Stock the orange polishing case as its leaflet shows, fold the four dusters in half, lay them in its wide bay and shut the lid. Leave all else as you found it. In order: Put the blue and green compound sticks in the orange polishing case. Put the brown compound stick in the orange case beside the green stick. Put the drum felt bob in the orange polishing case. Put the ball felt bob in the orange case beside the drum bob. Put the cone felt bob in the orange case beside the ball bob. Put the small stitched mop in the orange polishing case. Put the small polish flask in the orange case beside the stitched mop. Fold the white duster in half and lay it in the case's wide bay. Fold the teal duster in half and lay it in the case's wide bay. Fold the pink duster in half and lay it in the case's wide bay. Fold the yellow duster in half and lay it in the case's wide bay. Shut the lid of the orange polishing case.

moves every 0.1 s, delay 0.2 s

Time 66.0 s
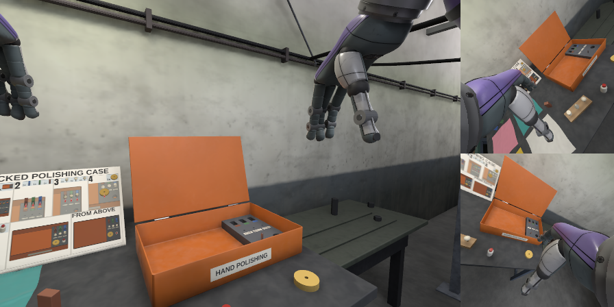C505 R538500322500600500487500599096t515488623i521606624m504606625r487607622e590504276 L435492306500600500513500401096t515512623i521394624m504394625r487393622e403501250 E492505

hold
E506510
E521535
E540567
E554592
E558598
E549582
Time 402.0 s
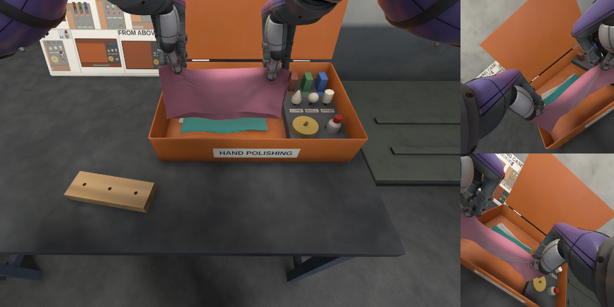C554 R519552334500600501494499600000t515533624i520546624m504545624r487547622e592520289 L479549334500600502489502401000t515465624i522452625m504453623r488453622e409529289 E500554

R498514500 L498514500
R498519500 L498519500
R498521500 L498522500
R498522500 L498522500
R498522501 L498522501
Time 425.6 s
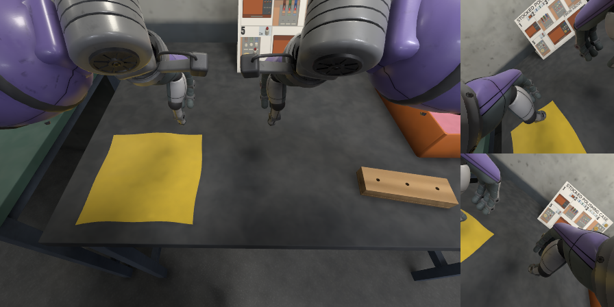C554 R521569325500600500492500600030t515525625i521569625m504569626r487570621e595531285 L479569326500600500491500400029t515475624i521431626m504431625r487431621e404541285 E500554

B499530500
B499529500
B500528500
B500526501
B500525501
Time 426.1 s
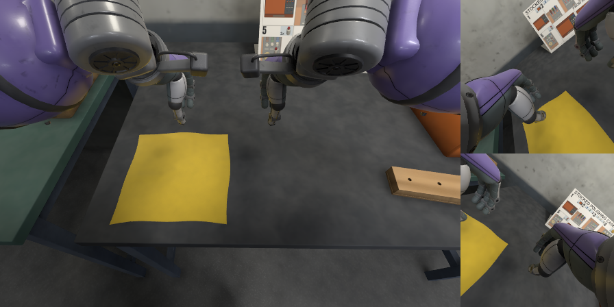C554 R521569325500600500492500600030t515525625i521569625m504569626r487570621e596531286 L479569326500600500491500400029t515475624i521431626m504431625r487431621e404541285 E500554

B499524500
B499523500
B500521500
B500519500
B500517500
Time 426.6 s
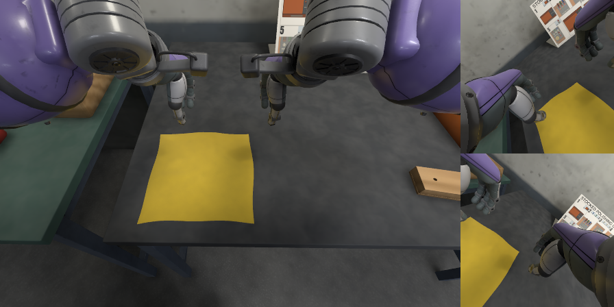C554 R521569325500600500492500600030t515525625i521569625m504569626r487570621e596531286 L479569326500600500491500400029t515475624i521431626m504431625r487431621e405541285 E500554

B500516500
B500515500
B500513500
B500511500
B499509500
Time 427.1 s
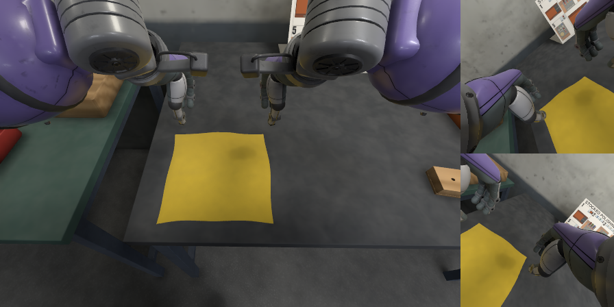C554 R521569325500600500492500600030t515525625i521569625m504569626r487570621e596531285 L480569326500600500491500400029t515475624i521431626m504431625r487431621e405541285 E500554

B499508500
B500506500
B500504500
hold
hold
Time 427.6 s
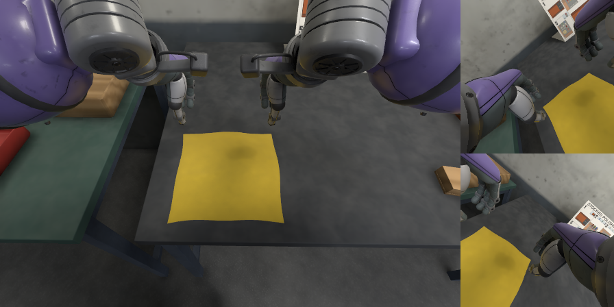C554 R521569325500600500492500600030t515525625i521569625m504569626r487570621e597531285 L480569326500600500491500400029t515475624i521431626m504431625r487431621e406541285 E500554

hold
hold
hold
R500506498t500496500i500503500m500504500r500503500 L500506498t500503500i500497500m500496500r500497500
R500512496t500491500i500509500m500509500r500509500 L500512496t500509500i500491500m500491500r500491500
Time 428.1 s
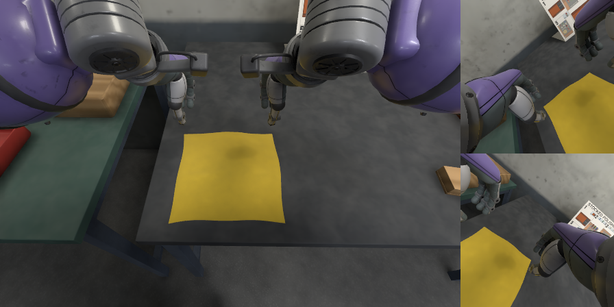C554 R521569325500600500492500600030t515525625i521569625m504569626r487570621e597531285 L479569326500600500491500400029t515475624i521431626m504431625r487431621e406541285 E500554

R500516494t500486500i500514500m500514500r500514500 L500516494t500514500i500487500m500486500r500486500
R501518494t500485500i500515500m500515500r500515500 L501518493501500500500t500516500i500485500m500485500r500485500
R501521493501500500500 L501521493
R500521492 L501522493i500495499r500495500
R500522492 L500523492
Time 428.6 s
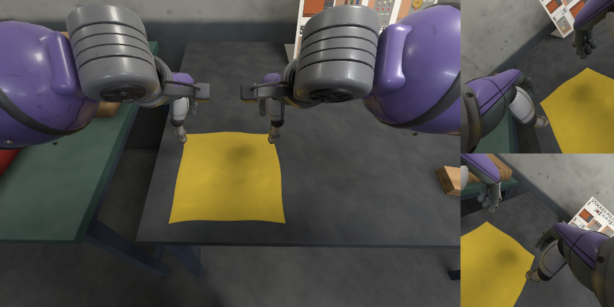C554 R521578322500600501492499600064t515508625i521587625m504587626r487587622e598536284 L480578323500600500491500400064t515493625i521413626m504414625r487413621e404546283 E500554

R501523493 L500522492501500500500
R501522493e500508497 L500521493
R500522493 L500523493
R500522495 L500523495e498508494
R500522497501500500500 L501523496e498507495
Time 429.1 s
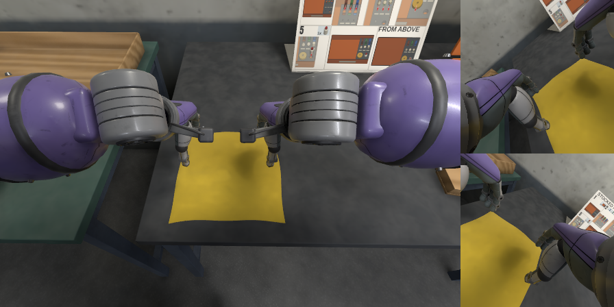C554 R521592318500600501492499600067t515506625i521588625m504588626r487588621e599542282 L480592318500600501490501400067t515495625i521412625m504412625r487412621e403552279 E500554

R501522499 L500522498
R500521499 L500521499
R500518499 L500517500
R500514500 L500514499
R500508500 L500508500
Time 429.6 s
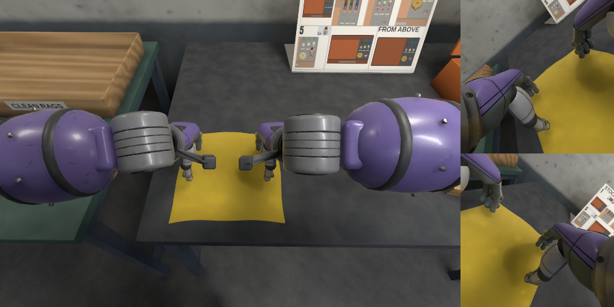C554 R521602317500600502492498600067t515506625i521588625m504588626r487588621e598548280 L480602318500600501491501400067t515495625i521412625m504412625r487412621e403557276 E500554

L500503500
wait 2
R500500500 L500500500
R500502500 L500502500
R500503500 L500503500
R500504500 L500503500
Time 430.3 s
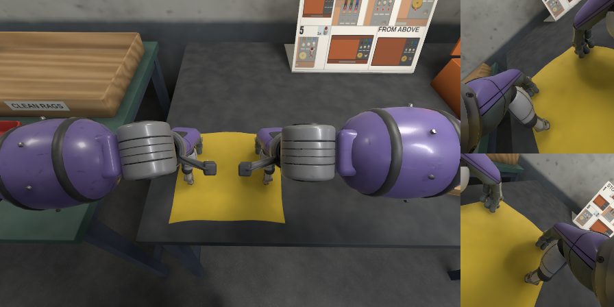C554 R521605317500600502492498600067t515506625i521588625m504588626r487588621e598549280 L480605318500600501491501400067t515495625i521412625m504412625r487412621e403558276 E500554

R500504500 L500503500
R501505500 L500504500
R501504500 Lm500499500
L500503500t500499500
hold
hold
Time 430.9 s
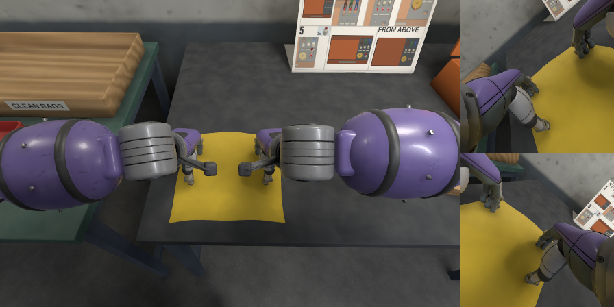C554 R521605318500600501492498600068t515505624i521588625m504588626r487588621e598550280 L480605318500600501491501400068t515495624i521412625m504412625r487412621e403558276 E500554

Rt500505500i500495500m500495500r500495500 Lt500495500i500506500m500505500r500505500
R501503500
Ri500495500m500495500r500495500 Li500506500r500505500
Rt500505500i500495500m500495500r500495500 Lt501494500i500505500m500505500r500505500
Ri500495500m500495499r500495500 Li500505500m500505500r500505500
R500504501t500501500i500495500m500494499r500495500 Lt501498500i500505500r500505500
Ri500495500m500495500r500495500 Lt501499500i500505500m500505500r500505500
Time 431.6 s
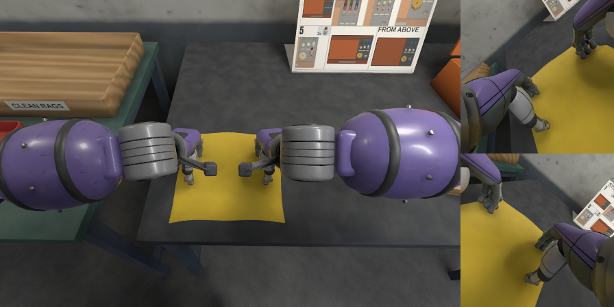C554 R521605317500600502492498600061t515506624i521580625m504584626r487581621e598550280 L480605318500600501491501400061t514494624i521421625m504416625r487419621e403558276 E500554

Ri500495500m500495500r500495500 Li500504500m500505500r500505500
R501503500i500495500m500495500r500495500 L500504500i500504500m500505500r500505500
Ri500495500m500495500r500495500 Li500504500m500505500r500505500
Ri500495500m500495500r500495500 L499504499500500500500i500504500m500505500r500505500
Ri500494500m500495500r500495500 L499503499i500504500m500501500r500505500
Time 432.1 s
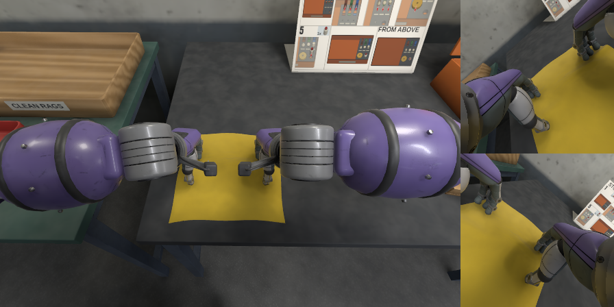C554 R521605317500600502492498600054t515505624i521573626m504575625r487573621e598550280 L480605318500600502490502400058t514496624i521427625m504419625r487427621e403558276 E500554

R501504500i500494500m500495500r500495500 Li500504500r500505500
Ri500494500m500495500r500495500 Li500504500r500505500
Ri500493499m500495500r500495500 L500504499i500505500r500505500
Ri500497499m500495500r500495500 Li500506500r500505500
Rm500495500r500495500 L500504499i500506500r500505500
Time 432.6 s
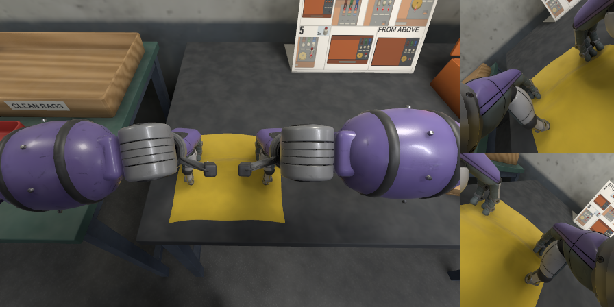C554 R521605318499600502492498600048t515505624i521568626m504568625r487565622e598550280 L480605318500600502490502400055t515495624i521431626m504420625r487435621e403559276 E500554

Rm500495500r500495500 L500504499t500490500i500505498m500503499r500495500
R501503500m500495500r500495500 Lt501483499i500509497m500505499r500494500
Rm500494500r500495500 Lt501477498i499512496m500507499
Rt500509500i500497500m500498499r500501500 L499503501r501500500
Rt501516500i500493499m500496498r500501500 L499502502t502480498i500506499m500505499r500503500
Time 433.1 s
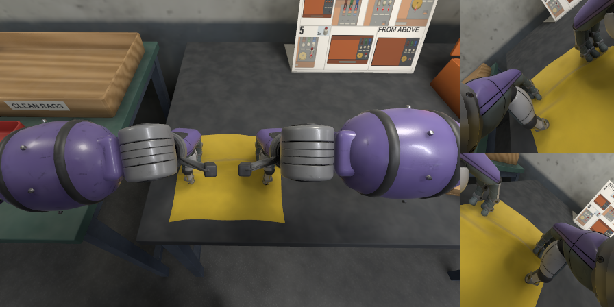C554 R521605318500600502492498600044t515505624i521566625m504562626r487557622e598550280 L480605318500600501490501400044t514491624i521439624m504424625r487434622e403559276 E500554

R501504500t501523498i500490497m500494497 Lt501484498i500505500m500505500r500505500
R501504501t501523497i500490497m500494498r500498500 Lt501490499i500505500m501506500r500506500
Rt501523497i500493498m500495499r500497500 Lt499504502i500493503m500499501r500502500
R501503502t501517498i500495500m500495500r500495500 L500502501t499502502i501497503m500503501r500505500
Rt501514498i500495500m500495500r500495500 L500503501t499501502m500503501r500505500
